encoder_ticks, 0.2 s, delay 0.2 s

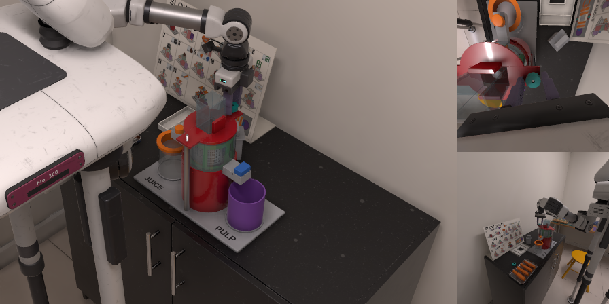R joints -64 113 81 119 66 86 -160, 645 -2 265, 0 -1 -100, 97 24 0, 35. Torso joints 671. Base. Camera -380 -844 1267, 58 48 -66, 67 -74 5
1321,3337,2973,3400,2794,3023,231,35,671,0,0,2048

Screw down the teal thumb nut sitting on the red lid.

1321,3339,2974,3401,2792,3021,218,22,671,0,0,2048
